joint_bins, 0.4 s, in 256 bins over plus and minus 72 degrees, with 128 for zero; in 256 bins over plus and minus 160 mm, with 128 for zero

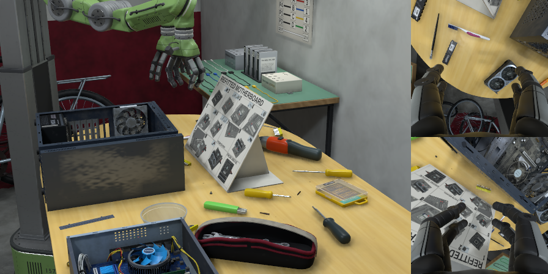R joints 17 43 26 37 130 134 -44, 646 -368 283, 0 0 -100, -93 38 0, 48, tips 19 -32 146, 18 32 147, -18 32 147, -18 -32 147. L joints -33 16 52 38 130 135 -145, 516 -85 243, 0 0 -100, -61 -79 0, 126, tips 18 74 147, 18 -74 147, -18 -74 146, -18 74 147. Torso joints 801. Base. Camera 1097 -2162 759, -20 92 -34, 98 21 -2

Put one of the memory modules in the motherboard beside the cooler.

128 128 128 128 128 128 128 96 128 128 128 128 128 128 128 128 128 128 128 128 128 128 128 128 128 128 128 255 128 128 128 128 128 128 128 128 128 128 128 128 128 194 202 111
